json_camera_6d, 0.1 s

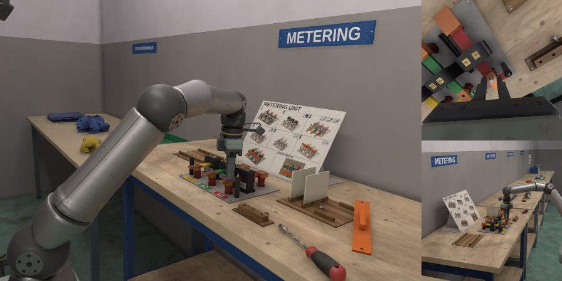R 60 106 1038, -5 98 21, 12 21 -97, 22. Base. Camera 385, 4 -98 -21
{"arm": {"position": [0.060, 0.106, 1.038], "rotation": [0.992, 0.021, 0.122, 0.115, 0.212, -0.970], "gripper": 0.022}, "base": [0.000, 0.000, 0.000]}

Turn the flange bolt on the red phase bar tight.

{"arm": {"position": [0.060, 0.107, 1.038], "rotation": [0.992, 0.022, 0.122, 0.114, 0.212, -0.971], "gripper": 0.000}, "base": [0.000, 0.000, 0.000]}
